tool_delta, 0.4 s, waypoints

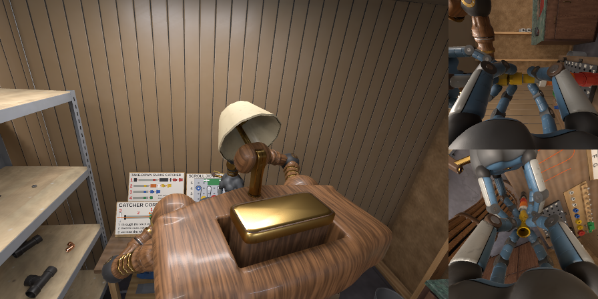R 70 708 935, 0 100 0, 94 0 33, 22, tips 0 -20 178, 21 0 178, 0 22 178, -21 0 179. L 62 774 936, 98 0 -19, -13 70 -70, 40, tips 0 25 179, 32 0 179, 0 -34 179, -29 0 179. Base. Camera 1127, 2 39 92, 100 -5 0

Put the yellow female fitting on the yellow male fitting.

R500500501500500532485t500514492i481500489m499481490r521500488 L499502500500500500479t500494496i489500495m500512495r514500494 B500500500
